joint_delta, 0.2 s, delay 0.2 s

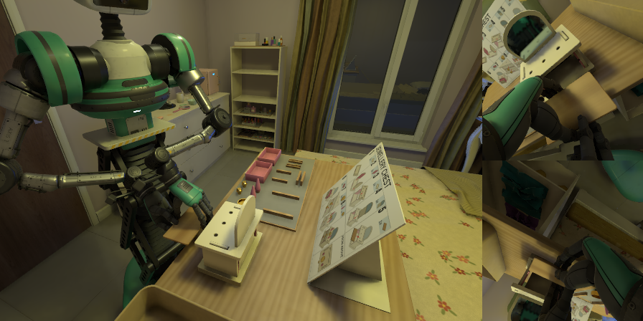R joints -1 43 -67 117 -41 -60 -94, 330 -102 62, 100 10 1, 1 3 -100, 0, tips 16 39 124, 25 53 125, 7 54 125, -10 41 58, -21 38 54. L joints 39 10 -83 97 2 -97 95, 363 -65 67, 0 1 -100, -96 -27 0, 83, tips 16 3 125, 21 -96 126, 4 -96 125, -12 -96 122, -27 -94 107. Torso joints 398. Base. Camera 840 -406 575, -55 69 -46, 78 62 -1

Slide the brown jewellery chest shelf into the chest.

R500500500499499499501501t506537478i494480490m497481489r500500500l501500500 L500500501500501499500504t500502500i500498500m500498500r500498500l500498499
